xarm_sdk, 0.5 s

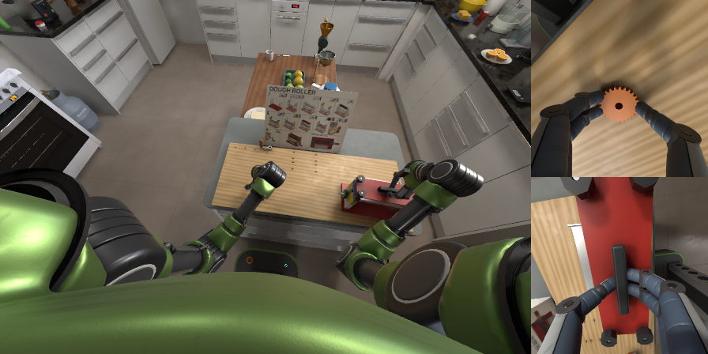R 432 -437 1078, 0 0 -100, -100 6 0, 9, tips 0 -11 144, 12 16 146, -12 16 146. L 443 73 928, 0 -1 -100, 68 73 0, 42, tips 0 30 145, 12 -29 146, -12 -29 147. Base. Head 8 62. Camera 97 6 1696, 46 6 -88, 13 -99 0
right.set_servo_cartesian([432.4, -437.2, 1078.4, 179.8, -0.1, -93.2])
right.set_gripper_position(62)
right.move_thumb(0.0, -10.7, 144.1)
right.move_index(11.5, 15.7, 146.3)
right.move_middle(-11.5, 15.5, 146.1)
left.set_servo_cartesian([443.2, 72.9, 927.6, -179.8, 0.2, 137.2])
left.set_gripper_position(285)
left.move_thumb(0.0, 30.2, 145.0)
left.move_index(11.5, -28.8, 146.5)
left.move_middle(-11.5, -29.5, 146.6)
base.move(0.0, 0.0, 0.0)
head.move(7.6, 61.9)

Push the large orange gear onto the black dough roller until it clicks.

right.set_servo_cartesian([432.5, -435.5, 1079.4, 179.9, 0.0, -93.1])
right.set_gripper_position(0)
right.move_thumb(0.0, 19.5, 123.9)
right.move_index(11.5, -11.4, 132.7)
right.move_middle(-11.5, -11.4, 132.5)
left.set_servo_cartesian([444.8, 39.8, 954.7, -164.3, 2.0, 144.1])
left.set_gripper_position(178)
left.move_thumb(0.0, 11.8, 139.2)
left.move_index(11.5, -14.3, 142.5)
left.move_middle(-11.5, -15.0, 142.6)
base.move(0.0, -0.1, 0.0)
